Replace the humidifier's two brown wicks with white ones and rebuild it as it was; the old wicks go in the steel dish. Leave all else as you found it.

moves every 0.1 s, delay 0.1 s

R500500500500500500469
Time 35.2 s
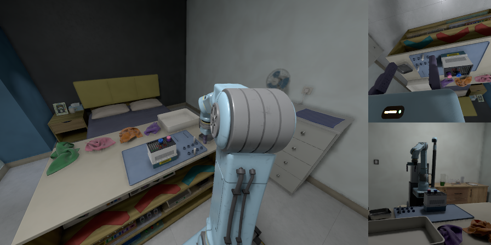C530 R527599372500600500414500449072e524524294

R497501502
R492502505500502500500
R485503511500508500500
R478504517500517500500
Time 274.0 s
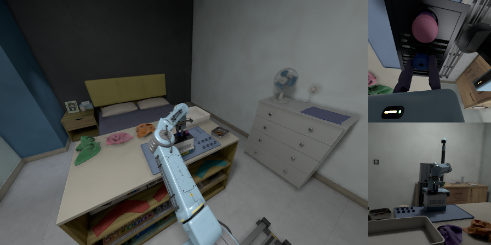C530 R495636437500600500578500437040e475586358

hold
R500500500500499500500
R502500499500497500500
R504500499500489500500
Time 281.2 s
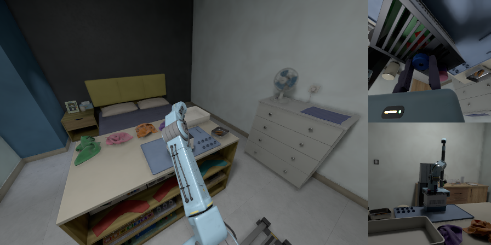C530 R493635444499600500529500596032e490579362

R507502496499556500500
R506502495500555500500
R505502494500555500500
R503502494499551500500
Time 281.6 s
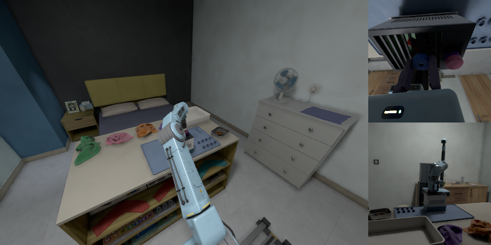C530 R495635442499600500590500544032e485581361

R502502494499544500500
R501502495500537500500
R500501496500531499500
R499501497500524499500
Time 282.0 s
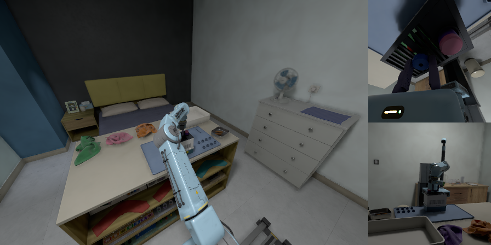C530 R496636440500600500600500491032e481582360

R499501497500520500500
R499501497500514500500
hold
R500501499
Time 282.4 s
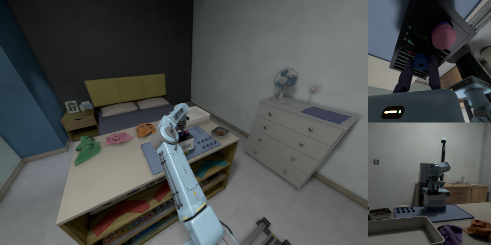C530 R496636439500600500596500473032e479583359

hold
R500501499500502500510
hold
hold
hold
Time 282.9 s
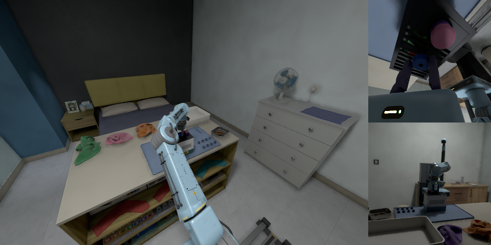C530 R496636439500600500596500472042e479583359

hold
hold
R502497500
R503493499
R503487499
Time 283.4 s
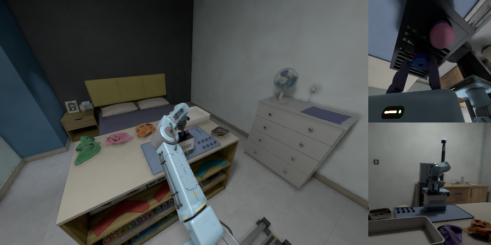C530 R496635439500600500596500471042e479582359

R501480500
R500470501
R500464500
R501466499
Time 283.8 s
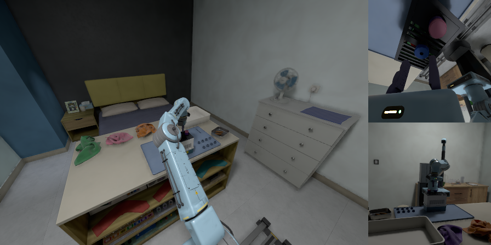C530 R497623439500600500596500471042e483578358

R501471498
R502476491
R503478482
R503479476e488480480
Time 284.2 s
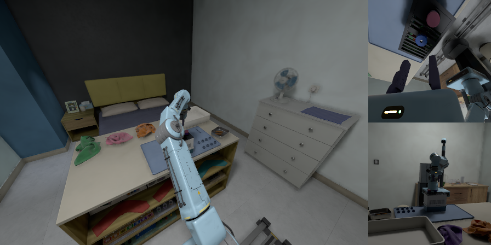C530 R498611434500600500596500471042e484571355

R503480476
R503485482
R503490489
R501496495
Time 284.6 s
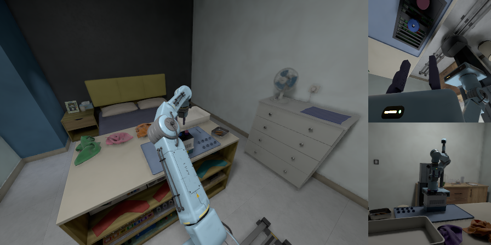C530 R499604427500600500596500471042e481564348

hold
hold
hold
hold
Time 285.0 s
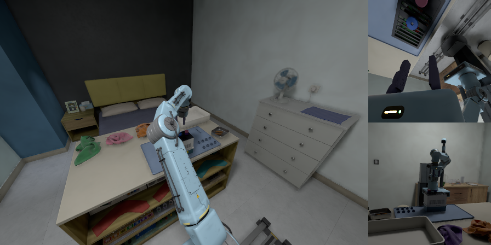C530 R499604426500600500596500471042e481564347

hold
hold
hold
hold
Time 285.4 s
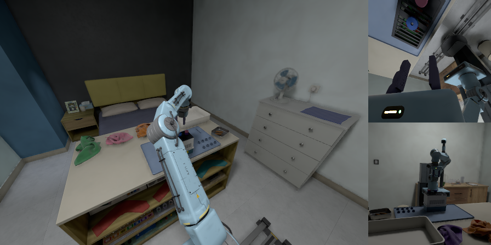C530 R499604426500600500596500471042e481564347

hold
hold
hold
hold
